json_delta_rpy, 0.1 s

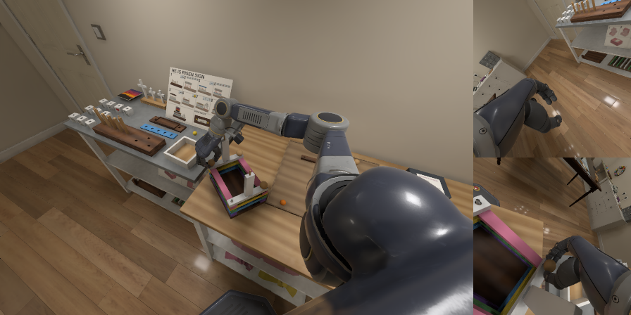R 556 -235 121, 12 -16 -98, 2 99 -15, 22, tips 15 28 124, 24 65 125, 6 66 125, -9 40 60, -21 40 54. L 385 410 251, 0 0 -100, -99 -17 0, 32, tips 15 -23 124, 23 -70 125, 7 -70 125, -10 -40 66, -22 -39 59. Base. Head -34 46. Camera 99 -45 651, 57 -39 -72, -56 -83 0

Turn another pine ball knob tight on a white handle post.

{"right": {"position": {"x": 0.1, "y": 0.5, "z": 0.0}, "rotation": {"roll": -0.1, "pitch": -0.5, "yaw": -9.7}, "grip": 0.08, "ring": {"ring_x": -0.9, "ring_y": 0.9, "ring_z": -2.5}, "little": {"little_x": -0.3, "little_y": 0.8, "little_z": -1.2}}, "left": {"grip": 0.34}}
